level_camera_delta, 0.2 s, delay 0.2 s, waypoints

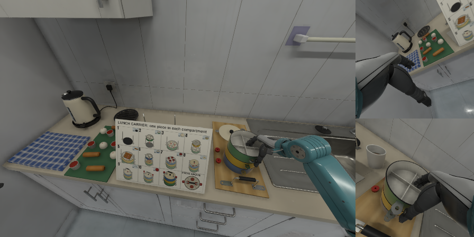R 341 490 334, -19 98 3, 17 0 99, 94, tips 15 -8 124, 24 101 125, 6 101 125. L -518 384 94, 0 100 0, 16 0 -99, 96, tips 15 12 123, 21 -106 124, 4 -106 125. Base. Head -9 40. Camera 625, 0 65 76, 100 0 0

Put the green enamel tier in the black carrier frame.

R500499500500499499491t500504500i500493500m500495500
